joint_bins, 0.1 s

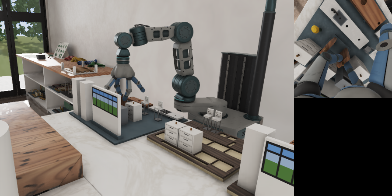R joints 34 -14 3 102 0 75 -109, 515 -205 95, 0 0 -100, 1 100 0, 9, tips 0 -14 158, 123 0 139, 0 14 158, -123 0 139. Torso joints 595. Base. Camera 1131 688 404, -63 -73 -28, -76 65 3

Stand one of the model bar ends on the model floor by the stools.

128 128 128 125 128 131 128 0 128 128 128 126 128 130 128 128 128 128 128 128 128 128 128 128
